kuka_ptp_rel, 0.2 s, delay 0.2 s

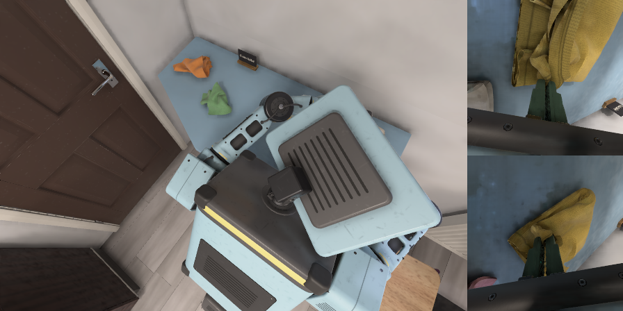R joints 105 26 -81 131 49 -74 112, 418 41 863, 38 53 -76, 1 82 57, 5. L joints 137 -10 -118 62 103 -102 64, 554 37 865, 1 57 -82, -1 82 57, 3. Torso joints 323. Base. Camera 7 -20 1746, 25 30 -92, 58 -81 -10

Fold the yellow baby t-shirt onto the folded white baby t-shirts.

R: GRIP(19.9)
L: PTP_REL {A1 -0.03, A2 -0.11, A3 0.01, A4 -0.14, A5 0.01, A6 -0.05, A7 -0.03}
L: GRIP(4.6)
